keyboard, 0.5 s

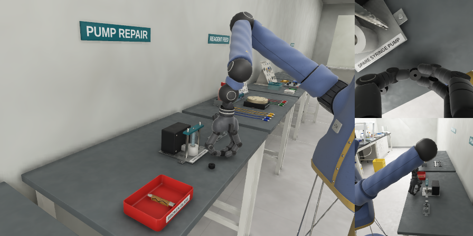R 206 453 905, 0 100 0, 93 0 36, 14, tips 0 -19 157, 15 17 159, -15 17 160. Camera 1289, 1 31 95, 100 -4 0

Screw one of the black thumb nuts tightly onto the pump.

> a24 r75 w16 q32 x14
